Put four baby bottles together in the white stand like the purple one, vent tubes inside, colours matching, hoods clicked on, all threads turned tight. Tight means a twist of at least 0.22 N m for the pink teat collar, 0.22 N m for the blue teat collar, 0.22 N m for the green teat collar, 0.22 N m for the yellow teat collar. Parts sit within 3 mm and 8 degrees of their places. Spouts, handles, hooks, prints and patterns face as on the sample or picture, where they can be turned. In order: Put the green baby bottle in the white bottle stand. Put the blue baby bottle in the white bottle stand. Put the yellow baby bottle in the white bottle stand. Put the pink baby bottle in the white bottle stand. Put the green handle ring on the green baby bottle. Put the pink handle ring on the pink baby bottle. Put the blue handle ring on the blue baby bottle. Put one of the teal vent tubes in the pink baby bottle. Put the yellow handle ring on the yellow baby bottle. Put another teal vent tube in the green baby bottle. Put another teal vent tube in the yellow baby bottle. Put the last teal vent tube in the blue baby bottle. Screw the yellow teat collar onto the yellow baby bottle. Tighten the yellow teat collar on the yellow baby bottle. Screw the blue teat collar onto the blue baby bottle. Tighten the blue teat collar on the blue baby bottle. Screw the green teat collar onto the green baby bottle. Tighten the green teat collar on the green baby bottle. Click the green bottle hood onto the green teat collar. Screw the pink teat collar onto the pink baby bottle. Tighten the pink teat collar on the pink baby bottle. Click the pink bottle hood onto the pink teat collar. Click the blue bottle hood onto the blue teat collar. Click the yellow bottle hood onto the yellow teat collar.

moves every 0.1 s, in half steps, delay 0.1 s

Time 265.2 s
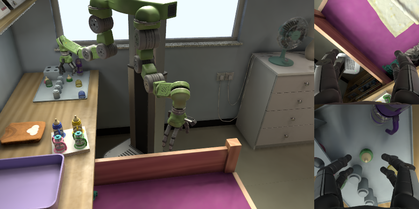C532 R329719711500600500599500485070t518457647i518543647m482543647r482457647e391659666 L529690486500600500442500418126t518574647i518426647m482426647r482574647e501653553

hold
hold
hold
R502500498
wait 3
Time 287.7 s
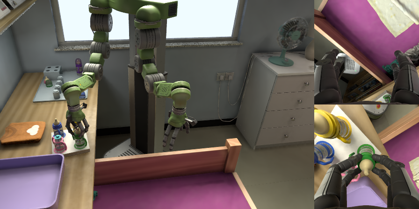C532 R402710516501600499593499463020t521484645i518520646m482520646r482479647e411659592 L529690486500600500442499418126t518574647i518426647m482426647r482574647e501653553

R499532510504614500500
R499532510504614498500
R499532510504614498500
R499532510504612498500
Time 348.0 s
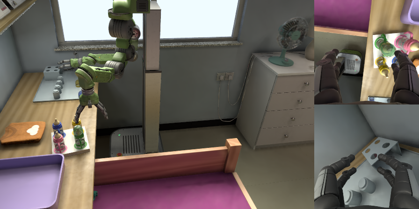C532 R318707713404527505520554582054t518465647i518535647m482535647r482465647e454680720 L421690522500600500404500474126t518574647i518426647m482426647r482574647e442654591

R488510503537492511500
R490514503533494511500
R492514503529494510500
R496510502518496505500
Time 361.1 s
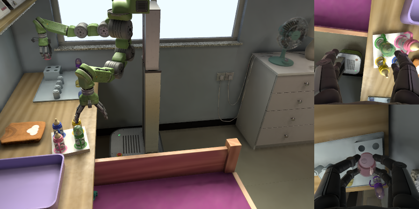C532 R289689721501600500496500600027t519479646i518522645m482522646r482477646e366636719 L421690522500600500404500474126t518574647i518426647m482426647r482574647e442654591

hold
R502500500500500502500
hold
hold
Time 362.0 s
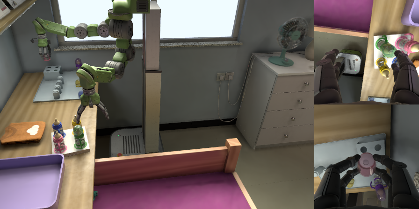C532 R288690717500600499494501600027t519479646i518522645m482522646r482477646e366637716 L423689521500600499404500472126t518574647i518426647m482426647r482574647e444654590

B494524544
B492529552
B491532560
B490536566
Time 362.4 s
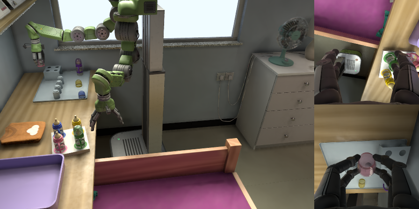C532 R288690691500600500484500599027t519479646i518522645m482522646r482477646e365637695 L442690509500600500407500462126t518574647i518426647m482426647r482574647e458654579

Ri501480493m501479492r501522491 B489538572
B488541577
B487542580
B487543581
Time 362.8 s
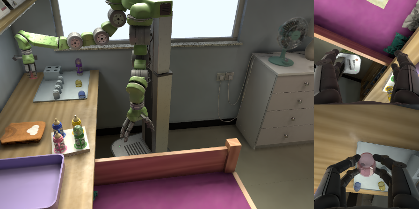C532 R295690640500600500465500594027t519479646i518522645m482522646r482477646e370637658 L483690494500600500417500444126t518574647i518426647m482426647r482574647e485654565

B487544582
B487543581
B487542578
B488540575
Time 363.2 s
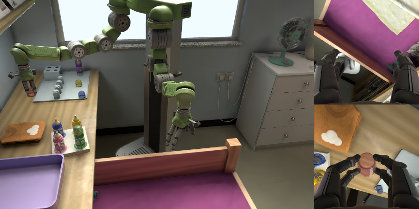C532 R316690583500600500443500582027t519479646i518522646m482522646r482478646e384637619 L534690486500600500433500426126t518574647i518426647m482426647r482574647e519654556

B489538571
B490534564
B492530557
B493526549
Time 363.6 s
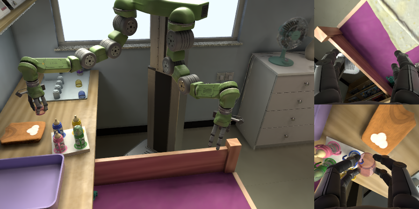C532 R347690537500600500427500568027t519479646i518522646m482522646r482478646e405637588 L581690490500600500450500413126t518574647i518426647m482426647r482574647e550654555

B494522540
B496517531
B498511521
Ri501480492m501479492r501522491 B499506511
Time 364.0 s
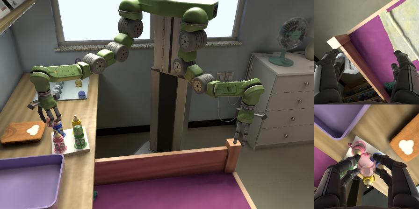C532 R373690511500600500417500556027t519479646i518522646m482522646r482478646e420637572 L611690498500600500464500407126t518574647i518426647m482426647r482574647e568654557

Ri501480492m501479492r501522491
Rt499513495i501480493m501479492r501522492
Ri501480493m501479492r501522492
Ri501480493m501479492r501522492
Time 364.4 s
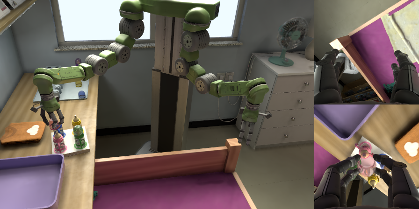C532 R376690508500600500416500555027t519479646i518522646m482522646r482478646e422637570 L614690500500600500466500406126t518574647i518426647m482426647r482574647e571654558

Ri501480493m501479492r501522492
Ri501480493m501479492r501522492
Ri501480493m501479492r501522492
Ri501480492m501479492r501522491
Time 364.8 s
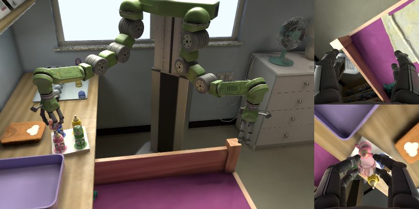C532 R376690508500600500416500555027t518479646i518522646m482522646r482478646e422637570 L615690500500600500466500406126t518574647i518426647m482426647r482574647e571654558

Ri501480492m501479492r501522491
Ri501480493m501479492r501522492
R502500502i501480493m501479492r501522492
R502510502i501480493m501479492r501522492
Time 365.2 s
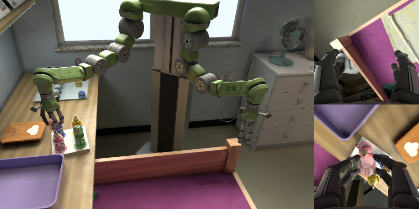C532 R376690508500600500416500555027t518479646i518522645m482522646r482478646e422637570 L615690500500600500465500406126t518574647i518426647m482426647r482574647e571654558

R504522500i501480492m501479492r501522491
R506540496i501480492m501479492r501522491
R506550496i501480493m501479492r501522492
R504544498i501480493m501479492r501522492
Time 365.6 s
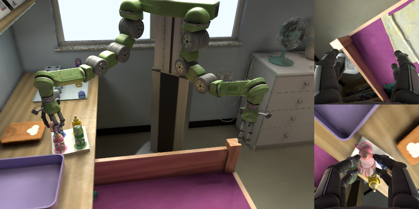C532 R377693507500600500416500555027t518479646i518522645m482522646r482478646e423639570 L615690500500600500465500406126t518574647i518426647m482426647r482574647e571654558

R504526498
R502512500i501479492m501478492r501522491
hold
R500498504
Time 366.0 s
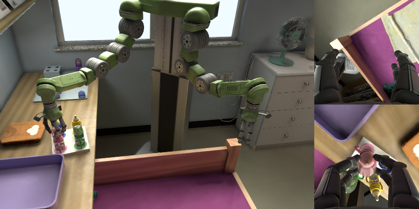C532 R378702506500600500416500555028t518479646i518522646m482523646r482477646e423641569 L615690500500600500465500406126t518574647i518426647m482426647r482574647e571654558

Ri501479492m501478492r501523491
hold
hold
R504500506494500506500
R507504511483500513500
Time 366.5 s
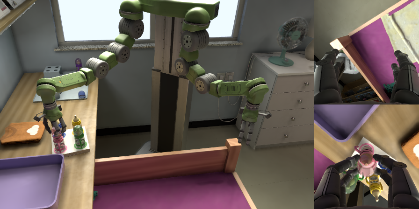C532 R378702506500600500416500555028t519479646i518522646m482523646r482477646e423641569 L615690500500600500465500406126t518574647i518426647m482426647r482574647e571654558

R511510515477500516500
R509510515473500518500
R505508510479500514500
R502506506
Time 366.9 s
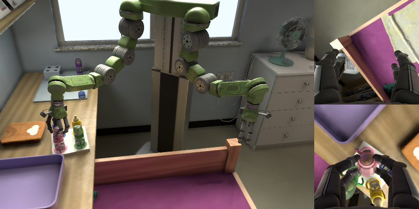C532 R379704508488598482416499555028t519479646i518523646m482523646r482477646e431655580 L615690500500600500466500406126t518574647i518426647m482426647r482574647e571654558

R498504498
R494502494502500498500
R493502491511500493500
R492502493521500486500
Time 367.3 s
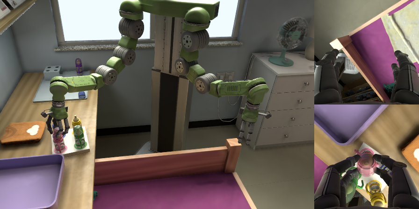C532 R378705507487597482416499555028t519479646i518522646m482523646r482477646e432657581 L615690500500600500465500406126t518574647i518426647m482426647r482574647e571654558

R494504496525500482500i501479492m501478492r501523491
R496508500523500482500i501479492m501478492r501523491
R500508502515500489500i501479492m501478492r501523491
Ri501479492m501478492r501523491
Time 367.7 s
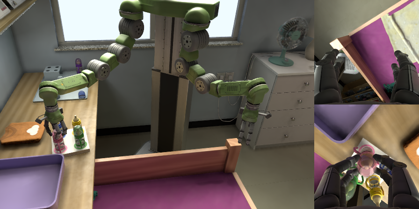C532 R378706507498600497416500555028t519479646i518523646m482524646r482477646e424644571 L615690500500600500465500406126t518574647i518426647m482426647r482574647e571654558

R502500504500500500500i501479492m501478492r501523491
Ri501479492m501478492r501523491
Ri501479492m501478492r501523491
R502508504t499522490i501469485m501467485r501534484
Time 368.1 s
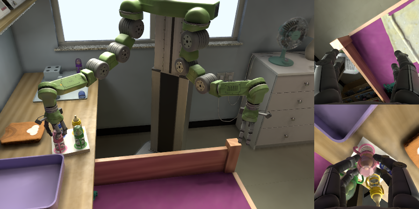C532 R378706507500600500416500555028t519479646i518523646m482523646r482477646e423642570 L615690500500600500466500406126t518574647i518426647m482426647r482574647e571654558

R502520504t499524489i501466484m501465483r501536482
R503532508i501466483m501464483r501536482
R505544510i501466483m501464483r501536482
R505548510t500523490i500465483r500535483
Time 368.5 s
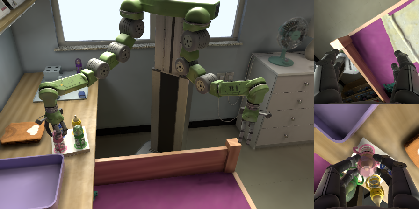C532 R378707507499600498416500555027t519480645i518522645m482523645r482477645e423643570 L615690500500600500466499406126t518574647i518426647m482426647r482574647e571654558

hold
R503534510
R502518506
R500504504
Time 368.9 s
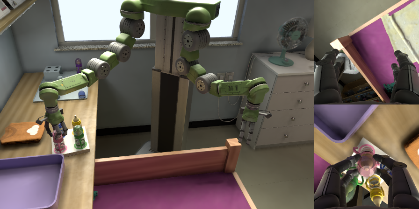C532 R378707507498600498416500555027t520480645i518522645m482523645r482478645e423643570 L615690500500600499465499406126t518574647i518426647m482426647r482574647e571654558

R500492504
R500486504
R502482504
R502484504
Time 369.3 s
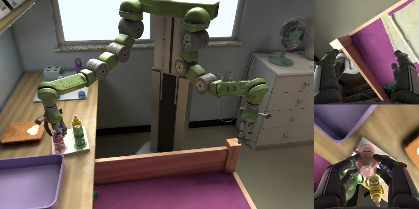C532 R378706506500600500416500555027t520480645i518522645m482523645r482477645e423642570 L614690499500600500465500406126t518574647i518426647m482426647r482574647e571654557

hold
hold
hold
R500506502t498520492i500469486m500468486r500532486
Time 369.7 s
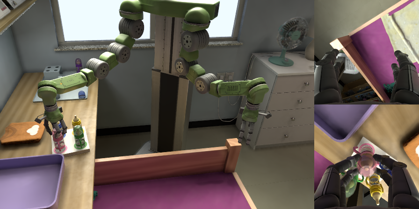C532 R378705507500600500416500555027t520480645i518522645m482523645r482477645e423642570 L615690500500600500466500406126t518574647i518426647m482426647r482574647e571654558

R500510502t498516494i500474490m500474490r500527490
R500510502t499513495i500478492m500478492r500522492
R500506502t499512496i500482494m500481494r500520493
Rt499510497i500484495m500483495r500518494
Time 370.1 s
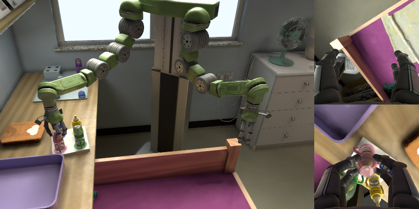C532 R378707506500600500416500555028t519479645i518522646m482523646r482477646e423642570 L615690500500600500465500406126t518574647i518426647m482426647r482574647e571654558

R502500504t499509497i500486495m500485495r500516495
Rt499508497m500486495r500515495
Ri500487496m500486496r500514496
Rt499506498i500491497m500490497r500511497
R500502502t500502499i500497499m500496499r500504499
Rt500499500i500501500m500501500r500499500
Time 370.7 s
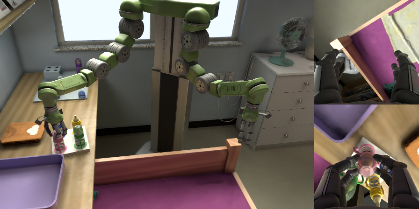C532 R378707507500600500416500555029t519478646i518523646m482524646r482476646e423642570 L615690500500600500465500406126t518574647i518426647m482426647r482574647e571654558

Ri500501500m500501500
R502500504t500498500i500501500m500501500r500498500
R502494504t500498500i500502500m500502500r500498500
R502482502t500493500i500506500m500506500r500494500
R500464502t499486500i500513500m500513500r500488500
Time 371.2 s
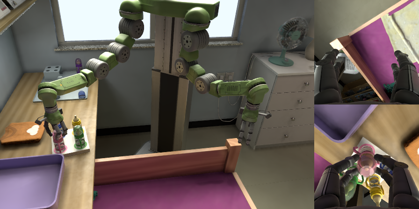C532 R378707507500600500416500555033t519476646i518525646m482526646r482474646e423642570 L615690500500600500465500406126t518574647i518426647m482426647r482574647e571654558

R500446504t499483501i500516501m500517501r500484501
R500426506m500512501r500488501
R499414512500502500500r500493500
R497420540500506498500
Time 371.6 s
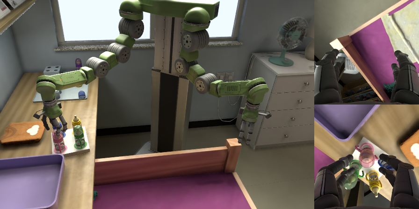C532 R378696507499600499416500555065t518459646i518540647m482541647r482460647e423639570 L615690500500600500465500406126t518574647i518426647m482426647r482574647e571654558

R493438572500512498500
R491466598502518498500
R490488612502520498500
R489502618502520498500
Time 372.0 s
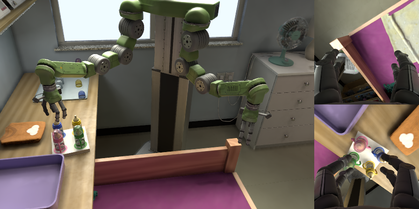C532 R377683516499600498420500560069t518458647i518542647m482542647r482457647e424639578 L615690500500600500465500406126t518574647i518426647m482426647r482574647e571654558

R489508620502520500500
R489518618502520500500
R489526616502520498500
R489532614502520498500
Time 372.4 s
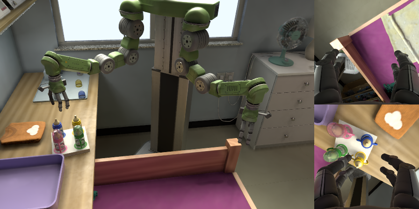C532 R374684544499600498431501572069t518457647i518543647m482542647r482457647e429646594 L615690500500600500466500406126t518574647i518426647m482426647r482574647e571654558

R489534614502520498500
R489534614502520498500
R489534614502520498500
R491534614502520500500
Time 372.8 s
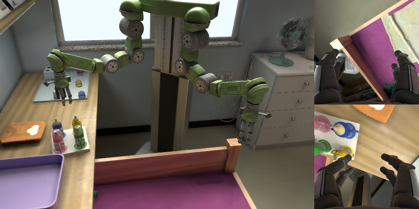C532 R372691567500600498442501582069t518457647i518543647m482542647r482457647e434652607 L615690500500600500465500406126t518574647i518426647m482426647r482574647e571654557

R491534614502520500500
R491532612502520500500
R493532612502520498500
R495532612502520498500
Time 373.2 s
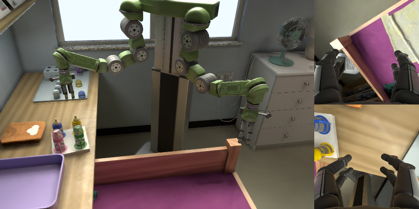C532 R369698591500600499455501589069t518457647i518543647m482542647r482457647e439657617 L615690500500600500466500406126t518574647i518426647m482426647r482574647e571654557

R497532612502518500500
R500532610502518500500
R504532611502520500500
R506532611502522500500
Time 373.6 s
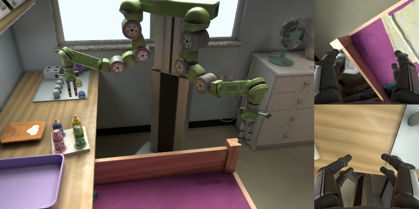C532 R368704611500600499466501594069t518457647i518543647m482542647r482457647e442661624 L614690500500600500465500406126t518574647i518426647m482426647r482574647e571654557

R506530611502524500500
R506532603502520500500
R505534589502512500500
R505538567502508500500
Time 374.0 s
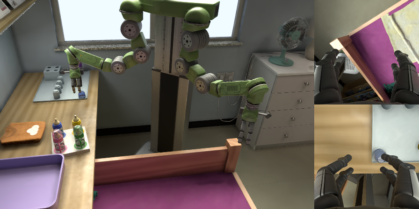C532 R369711637500600499483501599069t518457647i518543647m482542647r482457647e444664630 L615690500500600500465500406126t518574647i518426647m482426647r482574647e571654557

R502536546502506500500
R502530526500504500500
R501520512
R500508506
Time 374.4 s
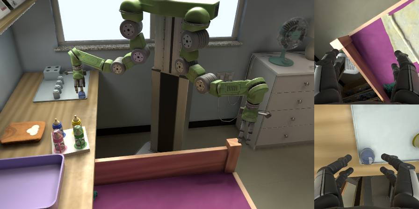C532 R370719648501600499488501599069t518457647i518543647m482542647r482457647e444666632 L614690500500600500466500406126t518574647i518426647m482426647r482574647e571654557

Re508452497
R502500500
hold
R500504500t500503500i500497500m500498500r500503500
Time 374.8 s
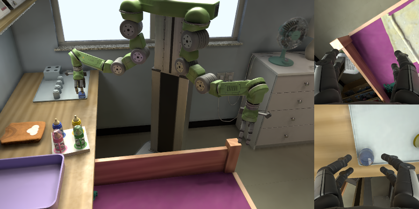C532 R370720649500600499488501599069t518457647i518543647m482542647r482457647e444667632 L614690500500600500465500406126t518574647i518426647m482426647r482574647e571654557

R500520502t500508500i500492500m500492500r500508500
R502538500t500512500i500488500m500488500r500512500
R504544500t500512500i500488500m500488500r500512500
R502540500t500512500i500488500m500488500r500512500
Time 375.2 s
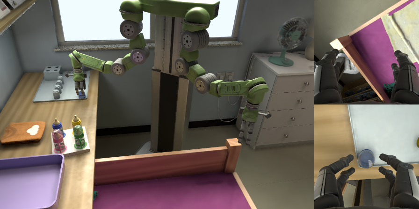C532 R370723648500600499488501599060t518462647i518538647m482539647r482461647e444668632 L615690500500600500465500406126t518574647i518426647m482426647r482574647e571654557

R500526502502502502500t500512500i500487500m500487500r500512500
R500512500t500512500i500487500m500487500r500512500
R502504500t500503499i500495498m500495498r500504499
Rt500507497i500488495m500488495r500511496
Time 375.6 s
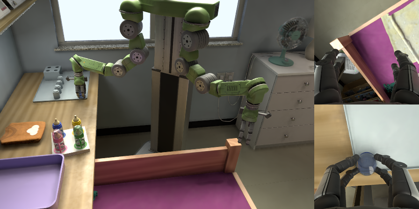C532 R370730648500600500489500599032t518477647i518525648m482525648r482475647e445670632 L614690500500600500465500406126t518574647i518426647m482426647r482574647e571654557

Rt500513494i500479491m500479491r500519492
Rt500516493i500476490m500476490r500523490
Ri500477491m500477491r500522491
Ri500478492m500478492r500521492
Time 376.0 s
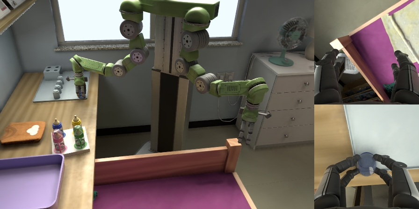C532 R370731648500600500489500599028t519478646i518523646m482523646r482477645e445670632 L615690500500600500465500406126t518574647i518426647m482426647r482574647e571654557

R500494502t500514495
R500486502
R500478502
R500472502
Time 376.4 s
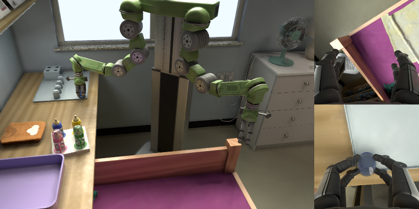C532 R370729648500600500489500599027t519479645i518522646m482522645r482478645e445670632 L614690500500600500465500406126t518574647i518426647m482426647r482574647e571654557

R500470502
R502476500
R502486500
hold
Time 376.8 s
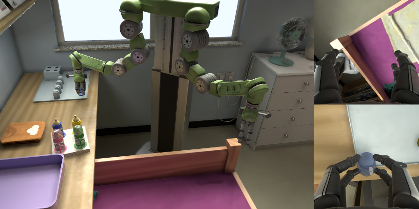C532 R370724648499600500489500599027t519479645i518522646m482522645r482478645e445668632 L614690500500600500465500406126t518574647i518426647m482426647r482574647e571654557

hold
hold
R500490502
R500476500
R499456492
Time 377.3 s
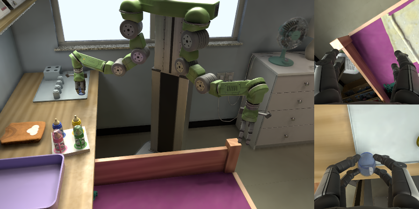C532 R370723648500600500489500599027t519479645i518522646m482522645r482478645e445668632 L614690500500600500465500406126t518574647i518426647m482426647r482574647e571654557

R498444478
R496444450
R494452417
R494460399
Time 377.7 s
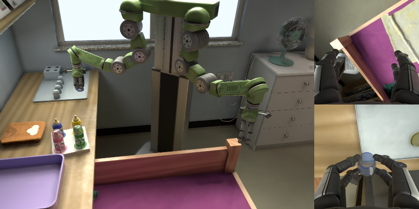C532 R370712643499600500489500599027t519479645i518522646m482522645r482478645e445664631 L615690500500600500465500406126t518574647i518426647m482426647r482574647e571654557

R492466393e492476477 Le500502500
R492468391
R494468391
R496470393
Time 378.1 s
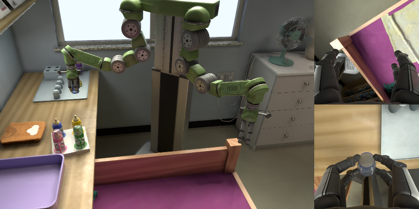C532 R368705623500600501489499599027t519479645i518522646m482522645r482478645e443660626 L614690500500600500465500406126t518574647i518426647m482426647r482574647e571654557

R496468391
R496466391
R496468391
R498468394
